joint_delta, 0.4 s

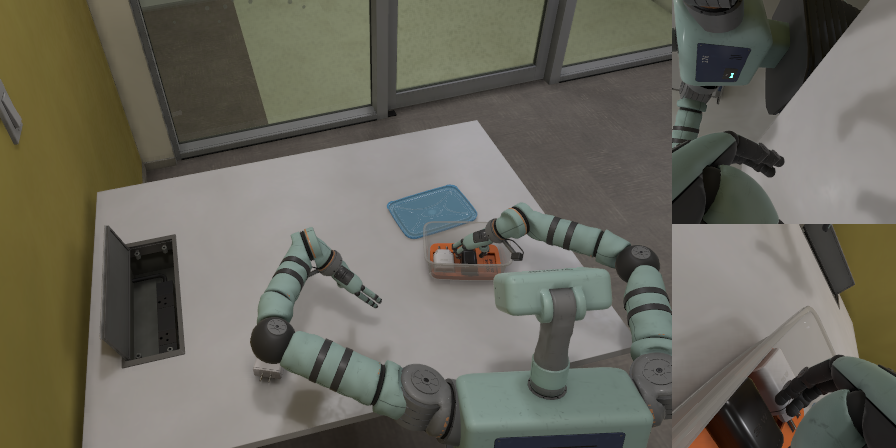R joints 102 39 -79 74 -92 52 127, 643 22 55, 30 -1 -95, 8 100 2, 48, tips 13 9 105, 18 69 106, 3 70 105. L joints 99 99 -86 96 -59 99 19, 470 331 121, 31 -33 -89, 69 73 -3, 81, tips 13 10 103, 18 -89 104, 3 -90 106. Torso joints 146. Base. Camera -513 350 1316, 72 2 -69, -2 -100 -5

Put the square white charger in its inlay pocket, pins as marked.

R554510516484522562478499t500500500i500500500m500500500 L500499500500500500500500t500500500i500500500m500500500 B500500500
